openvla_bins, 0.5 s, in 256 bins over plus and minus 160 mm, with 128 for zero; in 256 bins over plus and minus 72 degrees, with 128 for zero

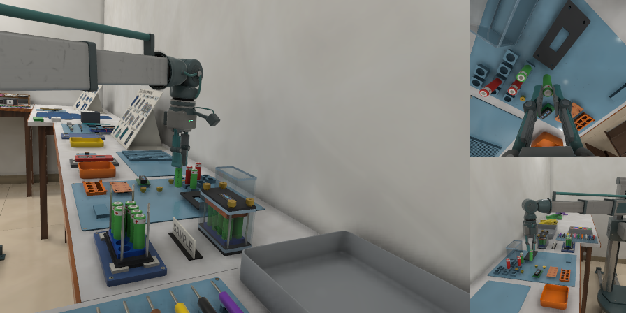R -146 11 861, -9 98 19, -38 15 -91, 17. Base. Camera 1086, 9 -98 -19

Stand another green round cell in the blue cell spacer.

124 109 40 126 147 132 30 128 128 128
